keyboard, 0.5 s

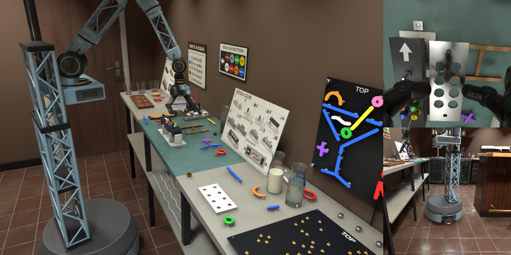R -64 530 1534, 1 100 0, 93 -1 38, 45, tips 0 -36 158, 30 103 173, 0 32 160, -30 109 169. Base. Camera 1554, 0 37 93, 100 0 0

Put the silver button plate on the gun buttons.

> a35 f2 s61 q1 x15 index 0 -1 1
